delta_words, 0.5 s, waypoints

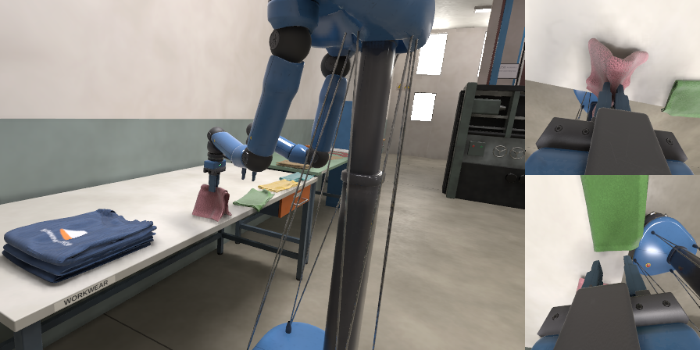R -44 328 1498, -6 100 4, 98 7 -18, 38. L -184 348 1330, -3 100 2, 43 0 90, 9. Base. Camera 1266, 1 20 98, 100 -7 0

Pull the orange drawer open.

R right 0 L left 4 up 68 near 4 tipaway 1 cw 2 tipleft 1 close 4 B500500500
